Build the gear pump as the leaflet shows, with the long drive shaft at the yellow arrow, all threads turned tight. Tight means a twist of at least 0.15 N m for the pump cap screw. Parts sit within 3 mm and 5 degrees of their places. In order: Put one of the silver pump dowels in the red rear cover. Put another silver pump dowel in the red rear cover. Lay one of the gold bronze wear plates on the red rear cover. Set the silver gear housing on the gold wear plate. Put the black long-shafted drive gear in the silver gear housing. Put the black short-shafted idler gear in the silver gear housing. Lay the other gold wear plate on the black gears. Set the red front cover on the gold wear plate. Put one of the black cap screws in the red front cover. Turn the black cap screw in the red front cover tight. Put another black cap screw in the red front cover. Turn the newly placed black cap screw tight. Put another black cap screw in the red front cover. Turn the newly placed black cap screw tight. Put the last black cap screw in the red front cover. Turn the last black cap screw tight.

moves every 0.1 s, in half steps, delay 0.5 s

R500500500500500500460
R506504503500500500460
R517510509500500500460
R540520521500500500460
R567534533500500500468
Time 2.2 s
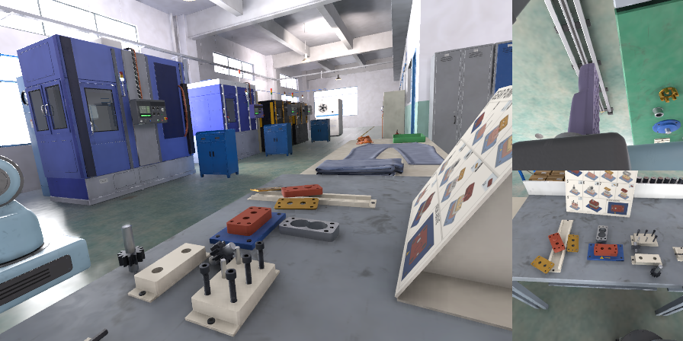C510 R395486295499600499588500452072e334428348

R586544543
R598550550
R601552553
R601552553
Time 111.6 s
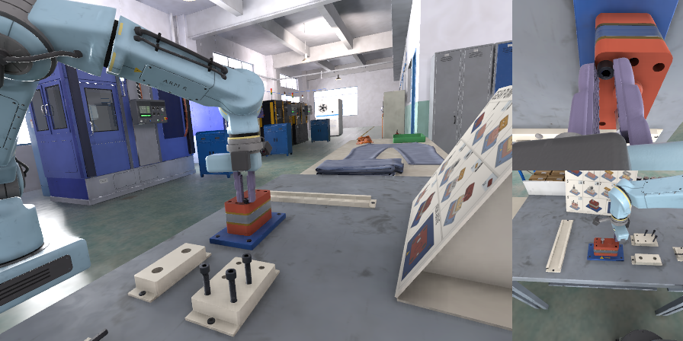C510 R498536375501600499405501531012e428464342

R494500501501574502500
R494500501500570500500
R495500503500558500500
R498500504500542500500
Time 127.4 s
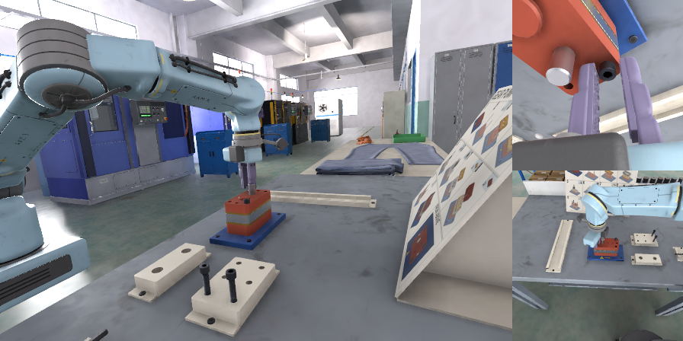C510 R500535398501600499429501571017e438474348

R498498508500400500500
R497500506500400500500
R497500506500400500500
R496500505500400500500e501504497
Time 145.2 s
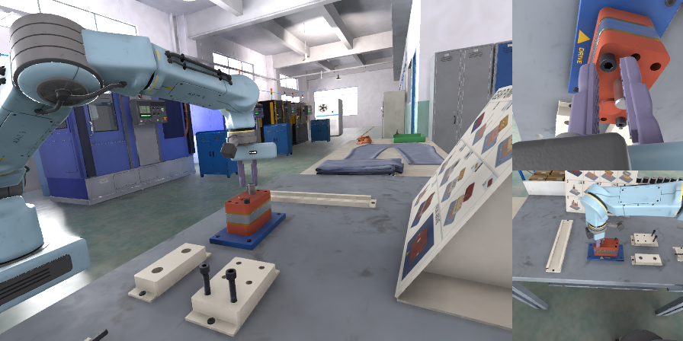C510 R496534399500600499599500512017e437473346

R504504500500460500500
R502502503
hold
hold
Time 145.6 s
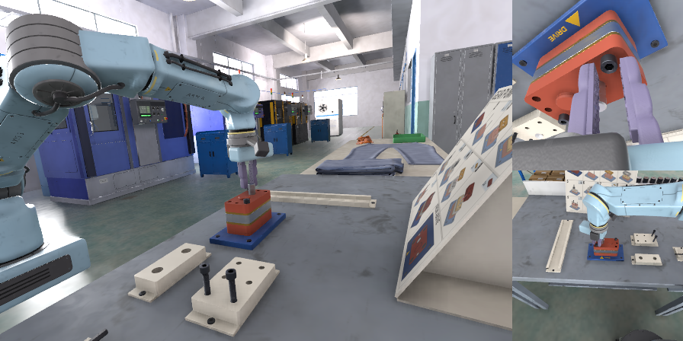C510 R497535398501600500567500574017e437474345

hold
R500500500500500500483
hold
hold
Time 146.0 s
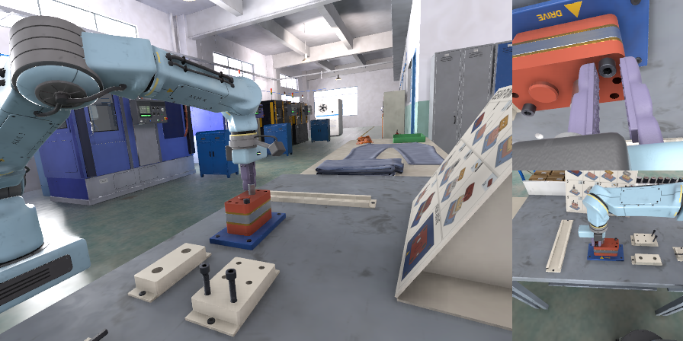C510 R498536398501600500547500588017e437474346

hold
hold
hold
R499500498500512500500
R497500499500536500500
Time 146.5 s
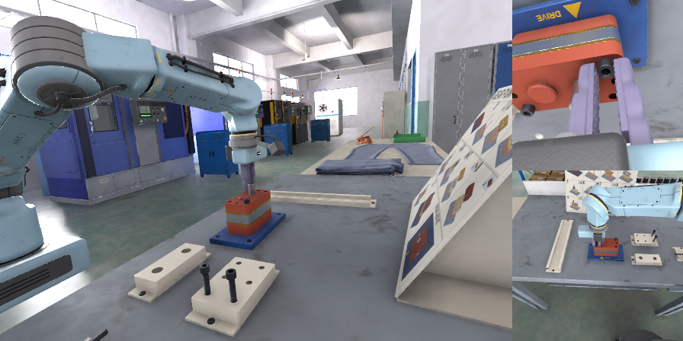C510 R498536399501600500547500588011e437474346

R498500501500562500500
R497500502500582500500e502504499
R497500502500592500500
R498500504500594500500
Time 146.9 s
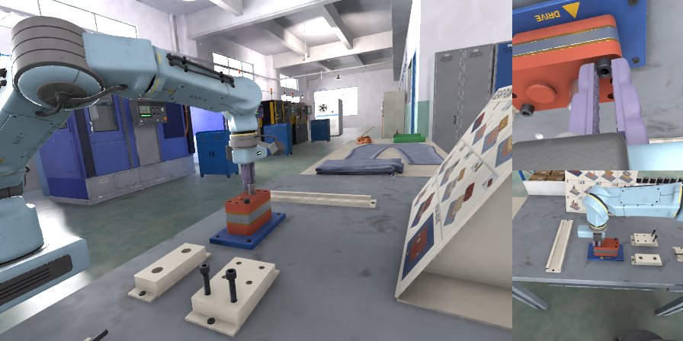C510 R498536399501600500550499587011e437474346

R499500503500596500500
R500500504500596500500e504504502
R500500504500598500500
R502500503500598500500
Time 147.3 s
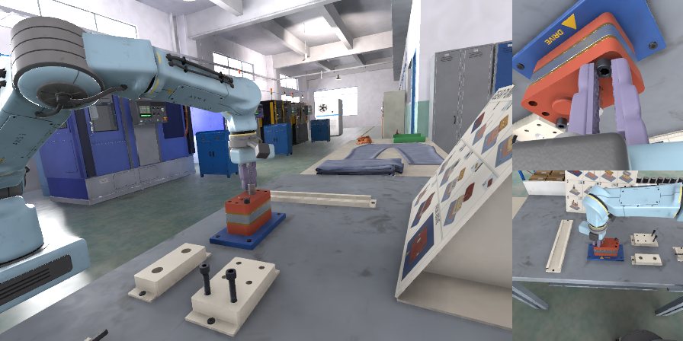C510 R497536399501600500589499546011e437475346

R504500502500598500500
R504500502500600500500e504506502
R505500502500598500500
R505500502500598500500
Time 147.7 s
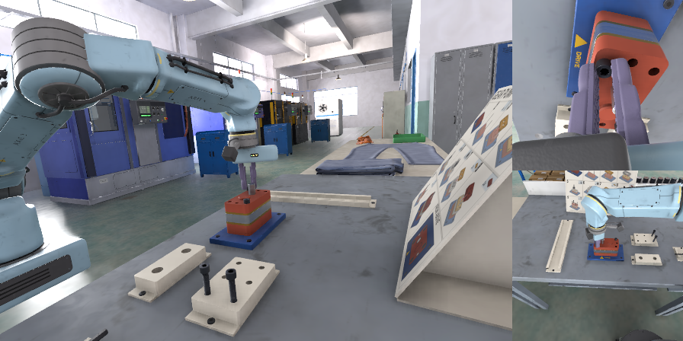C510 R497536400501600500597499475011e438475346

R507500501500600500500
R506500499500598500500
R506500499500598500500e504508500
R507500496500598500500
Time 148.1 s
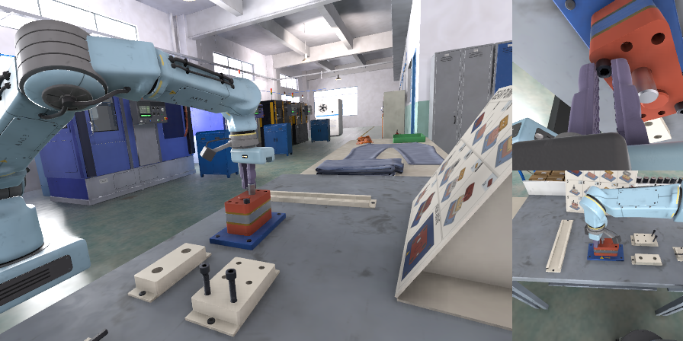C510 R497536401501600500554499416010e438475347

R507500496500600500500
R506500494500600500500
R506500494500600500500
R503500494500600500500e502508495
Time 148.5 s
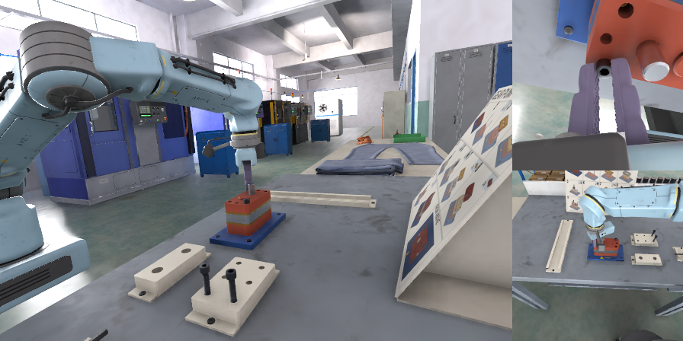C510 R498536401501600500482500402011e439476348

R503500494500598500500
R502500492500598500500
R501500493500600500500
R501500493500600500500
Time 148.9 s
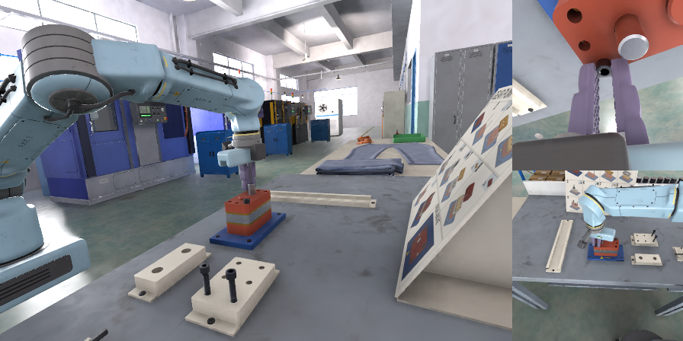C510 R499536401501600500420500440011e439476348

R498500492500598500500
R498500492500596500500e500506491
R497500495500586500500e500508491
R497500495500568500500
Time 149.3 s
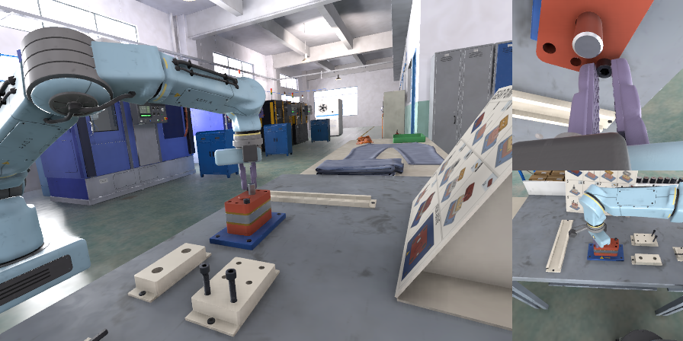C510 R500536400501600500401501511011e439477347

R498500497500540500500
hold
R499500498500502500500
hold
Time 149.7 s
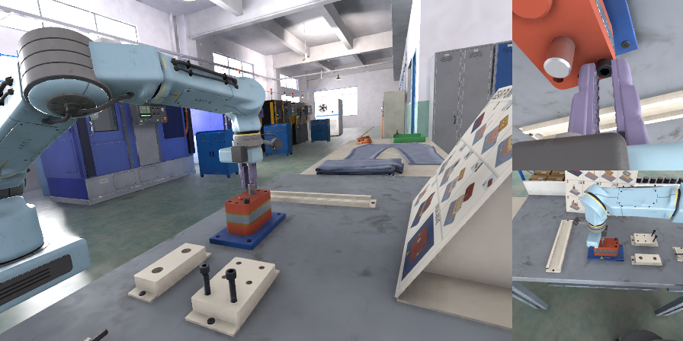C510 R499536399501600500432500573011e439478346

R499500498500500500510
R499500498500500500506
hold
hold
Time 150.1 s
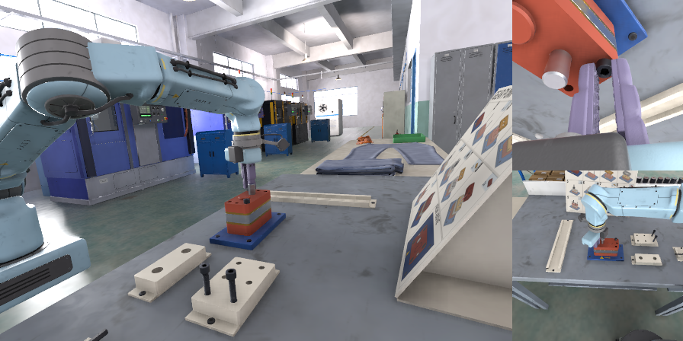C510 R499536399501600500446500584011e439478346

R500500500500496500500
R503498498500474500500
R505496497500450500500
R505496502500428500500
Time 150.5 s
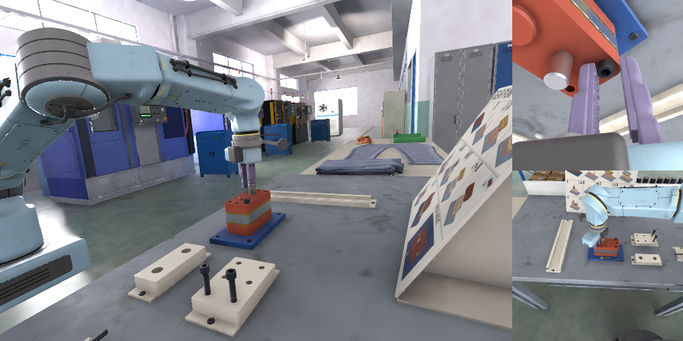C510 R499536399501600500447500585017e439478345

R505494504500412500500
R504494507500406500500e502498508
R501496506500404500500e503502505
R501498506500402500500
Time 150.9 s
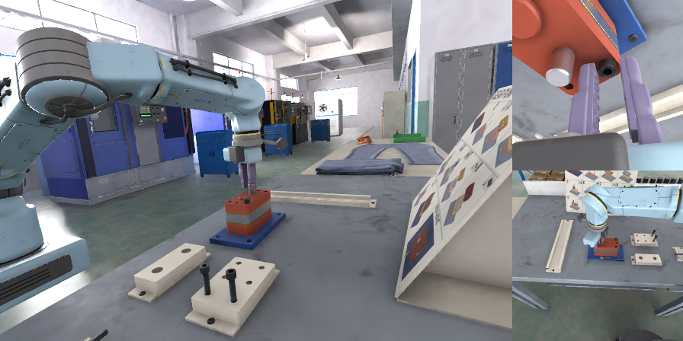C510 R500535398501600500426500567017e439478346

R499498507500400500500
R497500506500402500500
R497502506500402500500
R496500505500400500500
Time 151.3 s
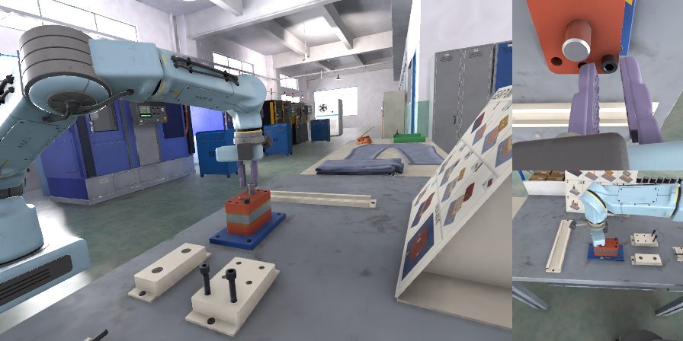C510 R500534399501600500401501512017e439477347

R494500506499400498500e500500500
R493500504499402498500e501502497
R494500501500400500500e499498498
R494500501500402500500
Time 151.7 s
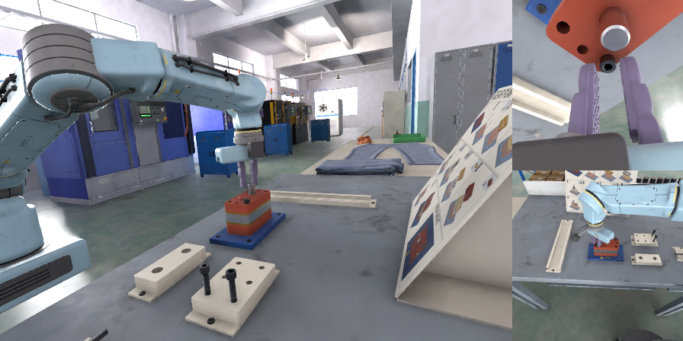C510 R500534401500600500419501441017e439476348

R493500499500402500500
R494500497500400500500
R494500497500402500500e497500495
R494500497500400500500
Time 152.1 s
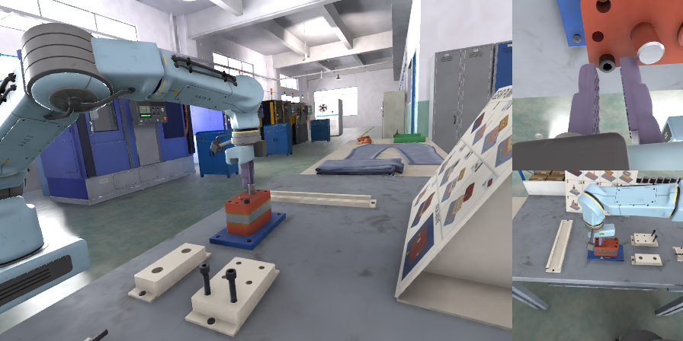C510 R499534402501600500482500402017e439475348

R495500496500400500500
R497498495499402498500
R497500495500404500500
R498500492500404500500e498504492
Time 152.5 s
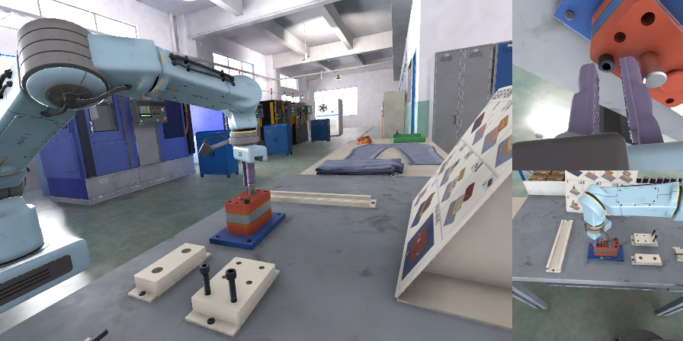C510 R497534401500600500554500416017e438475347

R501500493500406500500
R501500493500406500500
R503502494500406500500
R503504494500406500500
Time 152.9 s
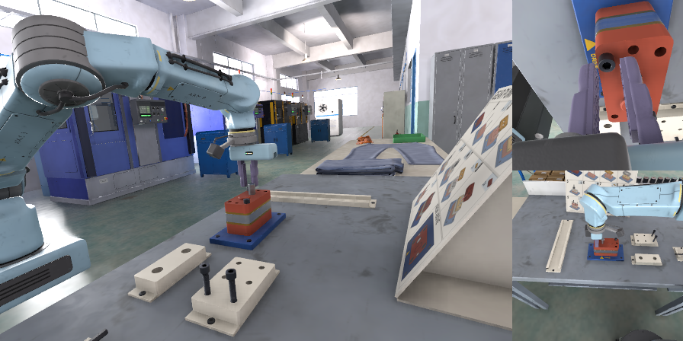C510 R496534400500600500597499475017e437473347

R504506495500408500500
R505506497500422500500e504510495
R504506500500440500500
R503504501500468500500
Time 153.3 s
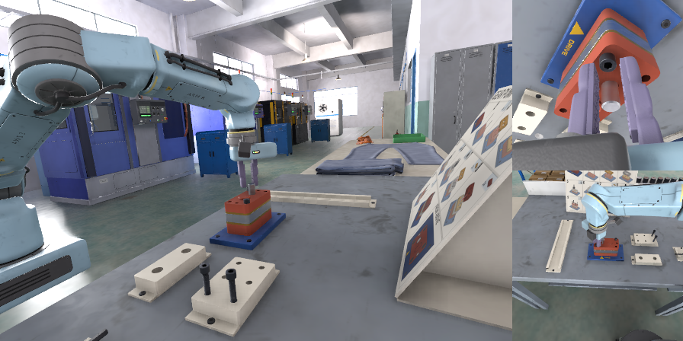C510 R497534399501600499589500545017e437474346

R501502502
R501500502
hold
hold
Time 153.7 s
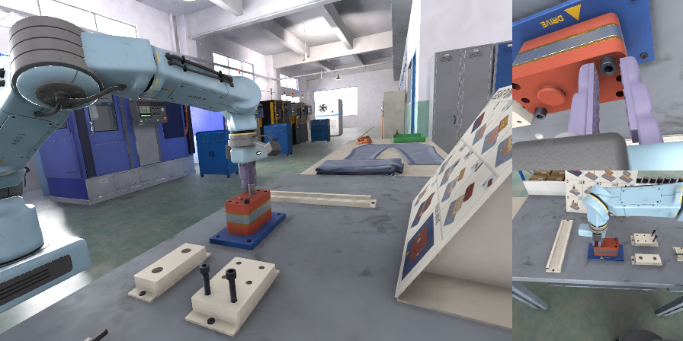C510 R498536398501600499550500587017e438475346

hold
R500500500500500500483
hold
hold
hold
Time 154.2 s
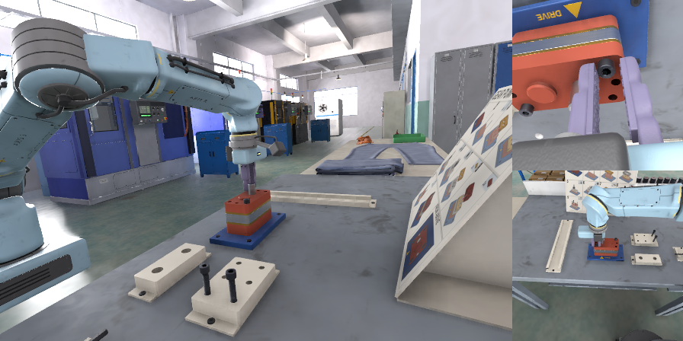C510 R498536398501600499546500589017e438475346

R499500498500508500500
R500500500500532500500
R498500501500556500500
R498500501500578500500
R497500502500592500500
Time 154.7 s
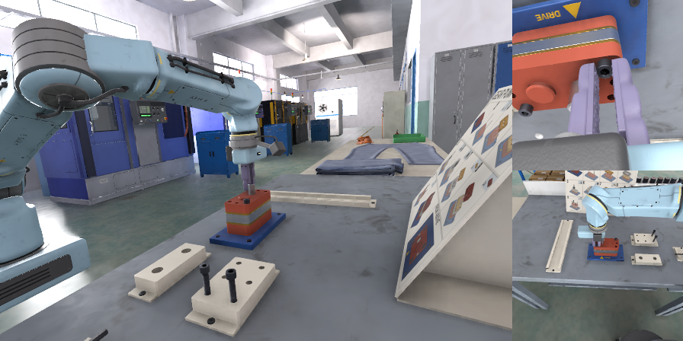C510 R498536399501600499546500589011e438475346

R499500503500596500500
R499500503500598500500e502506499
R500500504500598500500
R502500503500598500500
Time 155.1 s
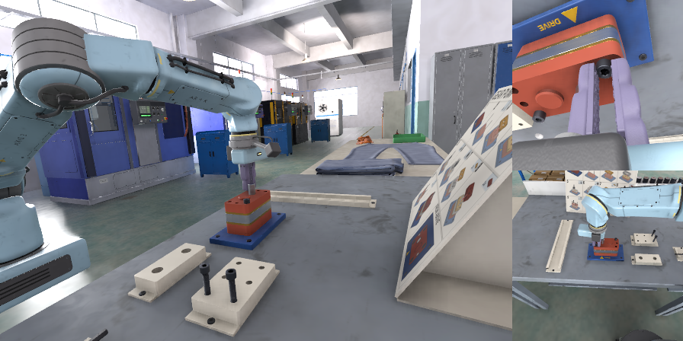C510 R498536399501600499570500571011e438475346

R502500503500598500500
R504500502500596500500e503504501
R504500502500596500500
R505500502500598500500
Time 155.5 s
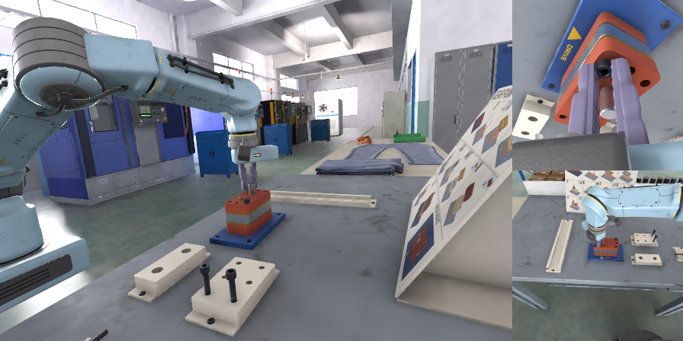C510 R497536400500600500600500506011e438475346

R505500502500598500500
R505500502500598500500e504506502
R506500499498598501500
R506500499498596501500
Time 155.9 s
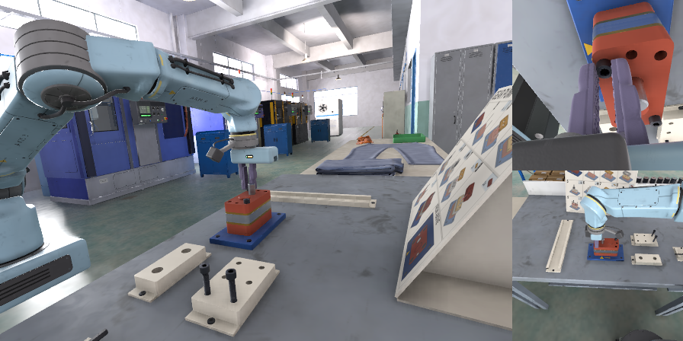C510 R497536401501600500572500430010e438476347

R505500497500598500500e504506500
R505500497500598500500
R506500494500598500500
R504500495500596500500
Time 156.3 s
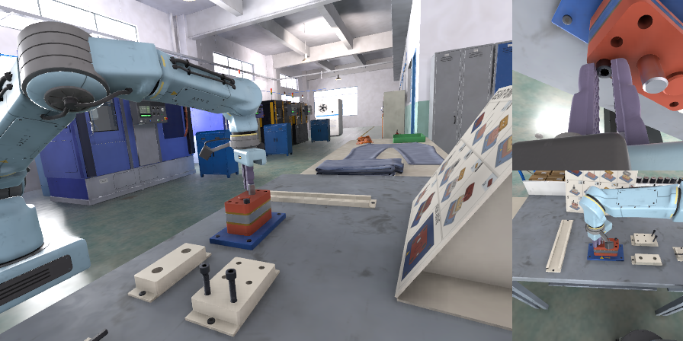C510 R498536401501600500514500401010e439476347

R504500495500598500500e501506497
R503500494500598500500
R503500494500590500500
R502500495500576500500
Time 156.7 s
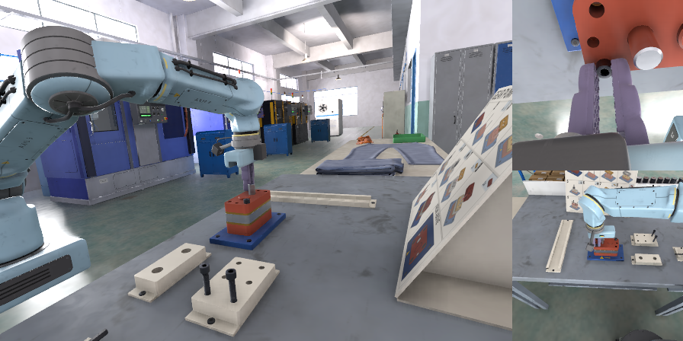C510 R499536401501600500444500417011e439477347

R500500496500554500500
R499500498
R500500500500506500500
hold
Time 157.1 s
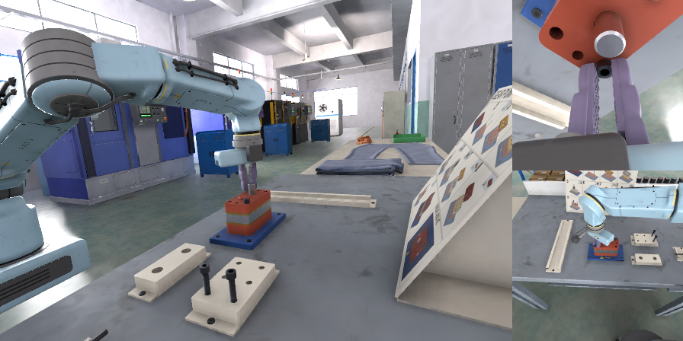C510 R500536400501600500403501475011e440478347

hold
R498500501500524500500e502506496
R497500499500548500500
R497500499500566500500
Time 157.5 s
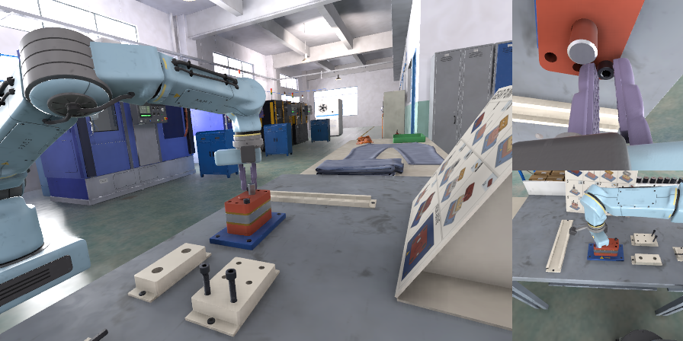C510 R500536399501600500400501506012e439477347

R495500498500574500500
R495500498501566502500
R494500501501552502500
R497500502500536500500
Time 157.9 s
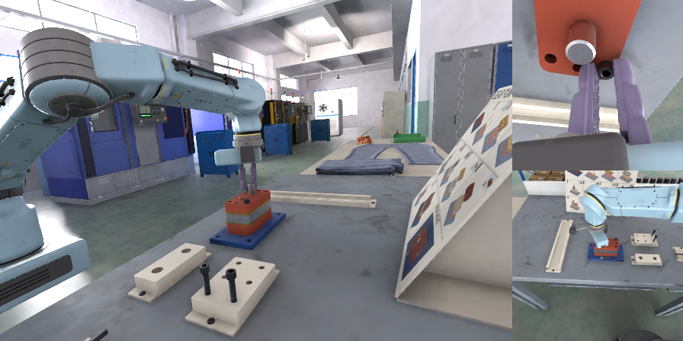C510 R500536399501600500402501519012e440478346

R497500502500524500500
R497500502500514500500
hold
hold
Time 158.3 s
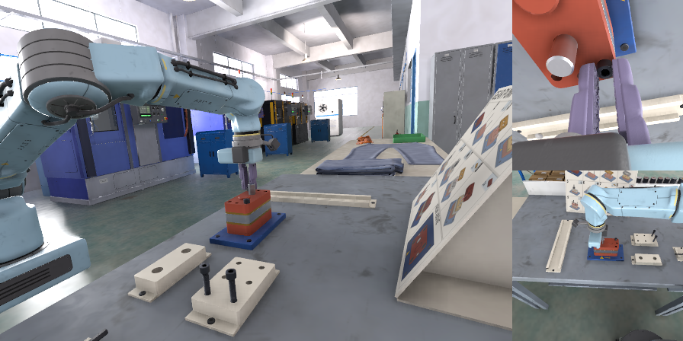C510 R499536399501600500422501563011e439478346

R497500502501508502500e502506499
R497500502501514502500e502506499
R497500502501512502500
hold
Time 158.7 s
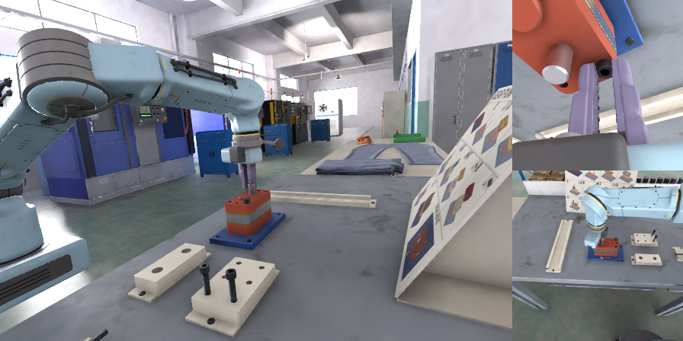C510 R499536399501600500432501574011e439478346

hold
R498500501500500500510
R500500500500500500506
R502500496
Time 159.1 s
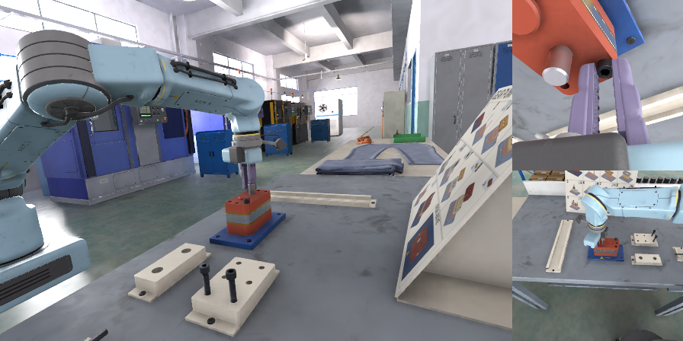C510 R499536399501600500437501578011e439479345

R502500496
R502500496
hold
hold
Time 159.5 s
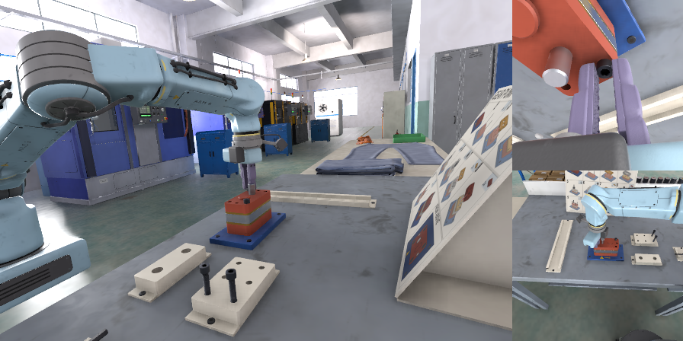C510 R499536399501600500438501578016e439479345

hold
R500496500
R500490500
R499476498500496500500
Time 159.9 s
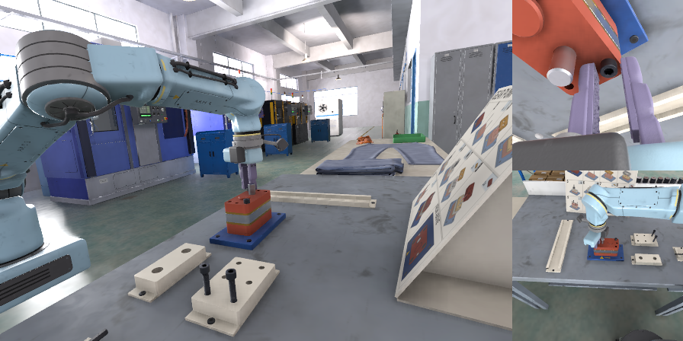C510 R500536398501600500438501578017e439479345

R498462492500486500500
R493458476500468500500
R491464459500450500500
R487478441500432500500e470486464
R483490429500418500500e466494453
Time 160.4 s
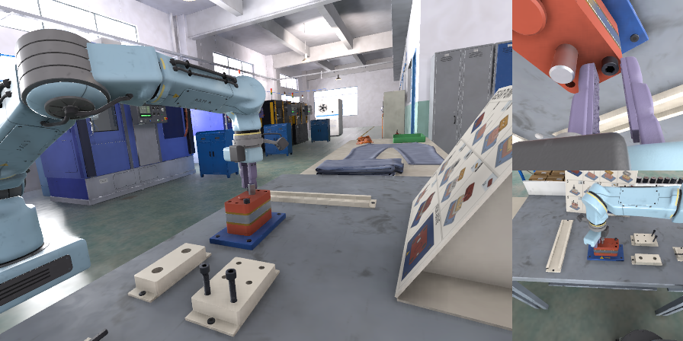C510 R500534398501600500437501578017e439477346

R482496423500414500500e463494452
R483498425498416501500e462492457
R484500427498416501500
R482500428500416500500
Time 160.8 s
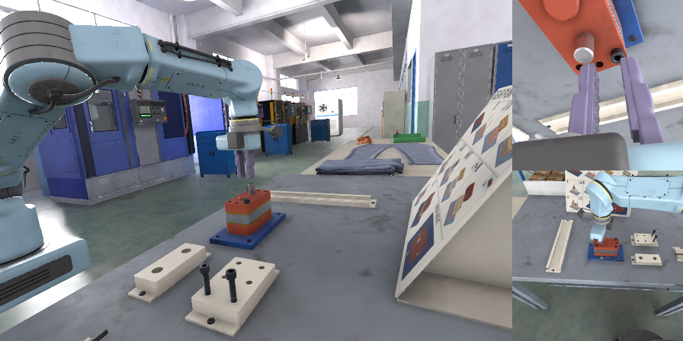C510 R498526392501600500418501557017e433472341

R482500428500418500500
R483500425500418500500
R484500427498420501500
R482500428498420501500e465502467
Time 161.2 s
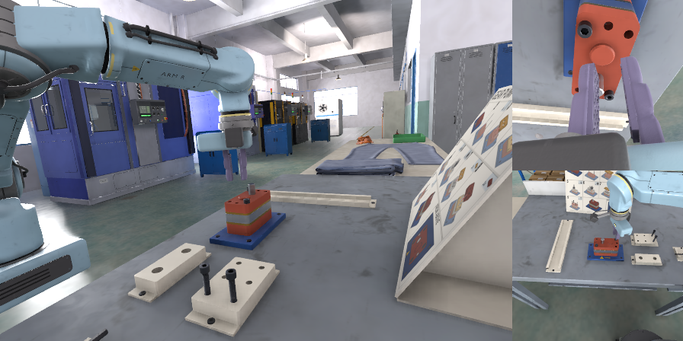C510 R494526375501600500400501496017e425471331

R483500429500418500500
R483504429500420500500
R484504431500420500500
R485510433500418500500
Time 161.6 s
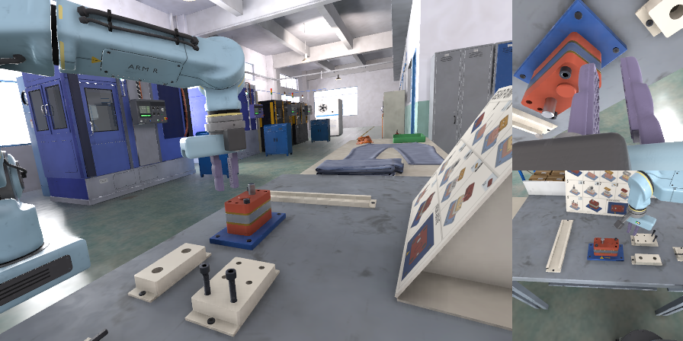C510 R489526357501600500426500433017e416469323

R484524435500414500500
R485536442499416498500e479524471
R488546454499428498500e485530474
R491548468500444500500e491528480
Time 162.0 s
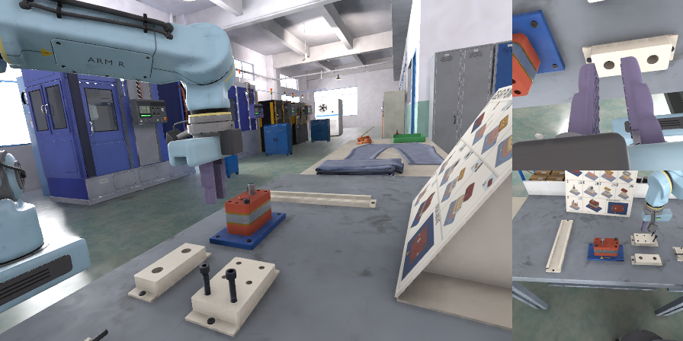C510 R486526343501600500470500405017e409470317

R497536483500466500500e498522488
R500520491500486500500e501512493
R499510498e501506497
hold
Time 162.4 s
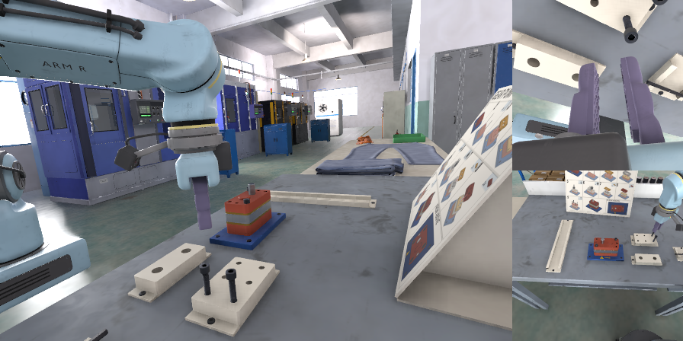C510 R482533329501600500537500407017e404474311

R500500500
hold
hold
R500504500
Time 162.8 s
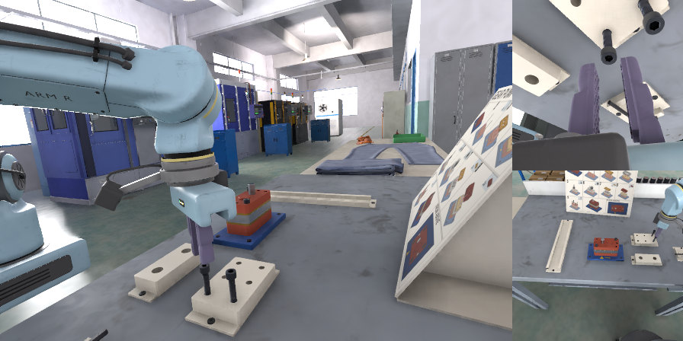C510 R482539326500600500552500414017e404478309

R500508500499498498500
R500514500
R500516500
R502512499
R502508499
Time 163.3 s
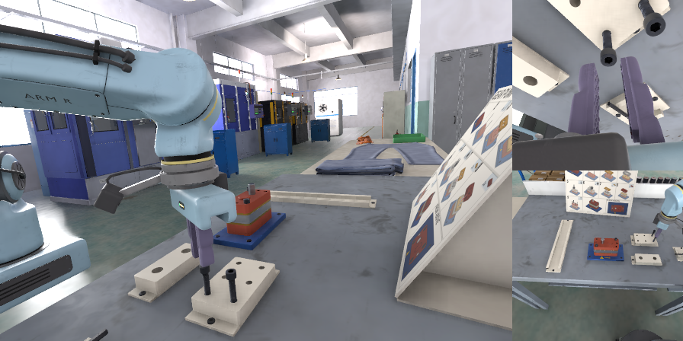C510 R482539326500600500551500414017e404478309

R501504497
R502502496
hold
R500500500
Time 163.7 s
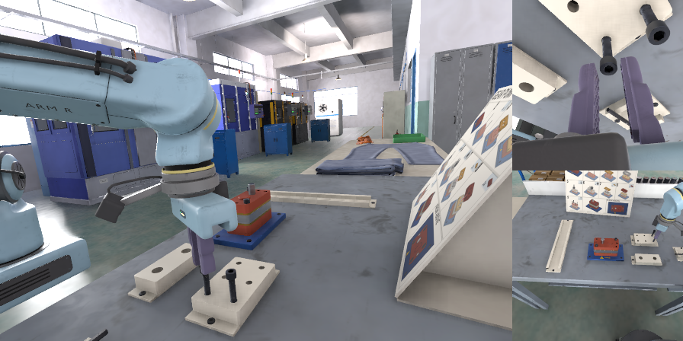C510 R482542326501600500552499415017e404479309

R500500500500500500483
hold
R500500500
hold
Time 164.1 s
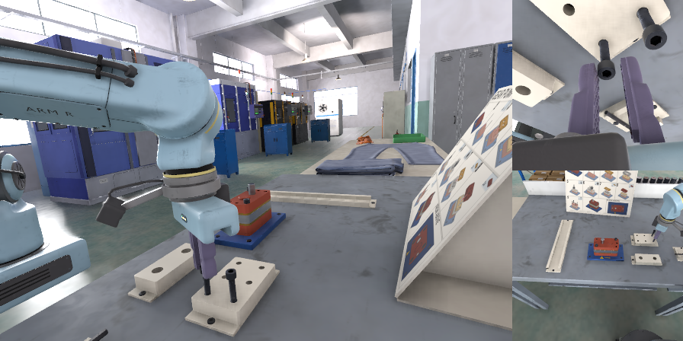C510 R482543326501600500552499415017e404480309

hold
hold
R500496500
R500490500
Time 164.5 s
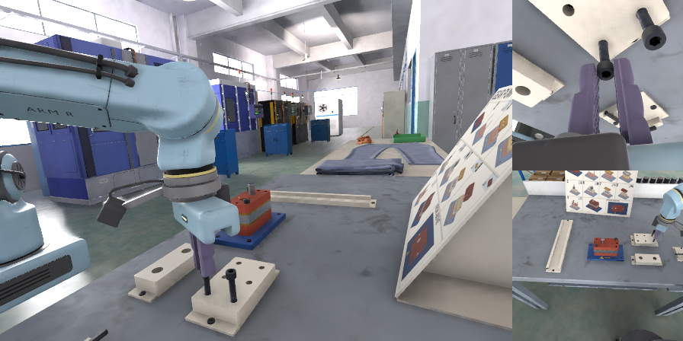C510 R482543326501600500552499415012e404480309

R500476500
R499464503500498500500
R500454509498484501500
R502450520498468501500
R505456536500448500500
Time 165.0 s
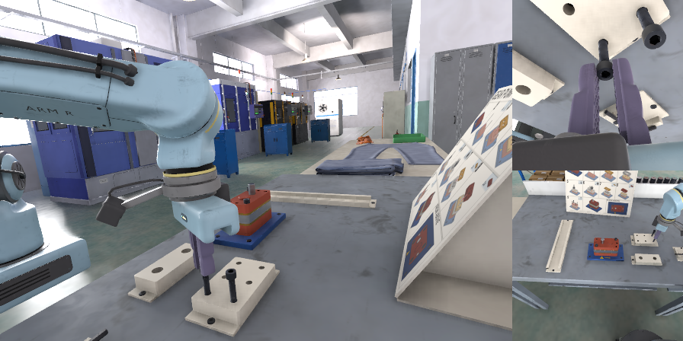C510 R482541326501600500552499415011e404479309

R505468553500430500500e512484516
R507478565500418500500
R507484569500412500500
R507486572500412500500
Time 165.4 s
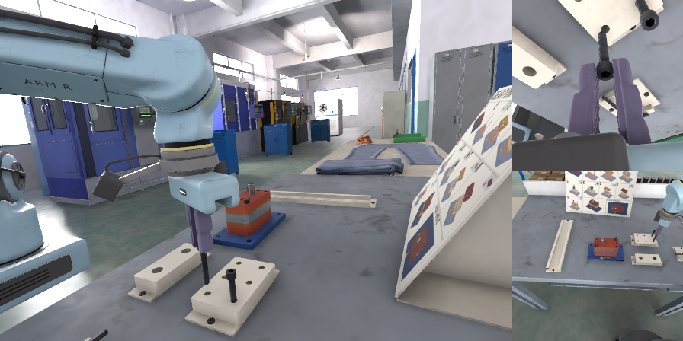C510 R482532328501600499562499422011e404473312

R506488570500414500500
R507488572502412499500e524496521
R508486574502408499500e526498522
R507486572500408500500e528496525
